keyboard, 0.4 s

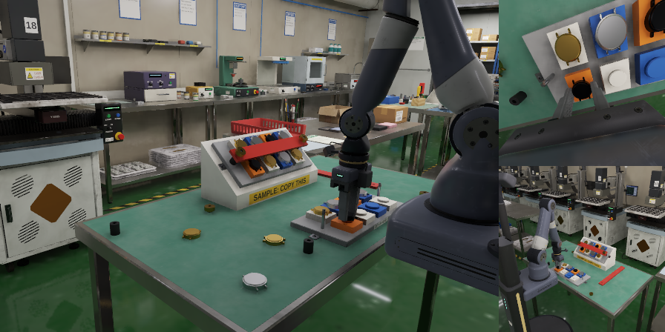R 249 353 873, 0 100 0, 68 0 73, 35. Base. Camera 404, 1 27 96, 100 -3 0

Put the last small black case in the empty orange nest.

> f9 x10
